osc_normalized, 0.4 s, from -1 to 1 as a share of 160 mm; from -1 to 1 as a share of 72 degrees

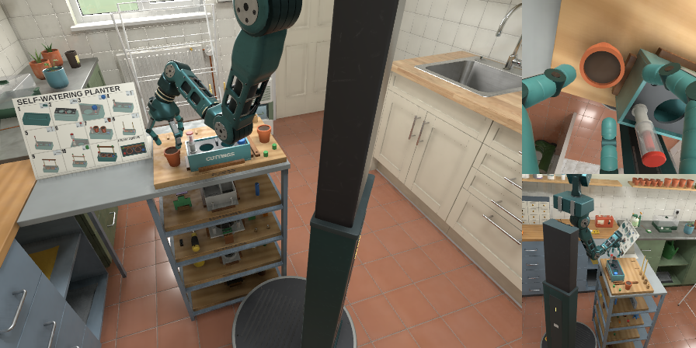R 509 -92 131, -1 0 -100, -83 -55 1, 76, tips 0 -46 152, 40 23 152, -40 23 152. Base. Camera -188 588 661, 36 -71 -61, -90 -43 -4

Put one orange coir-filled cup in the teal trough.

[0.075, 0.021, -0.081, 0.004, 0.002, 0.059, -0.04, 0.000, 0.000, 0.000, 0.000, 0.000, 0.000, 0.000, 0.000, 0.000, 0.000, 0.000, 0.000]
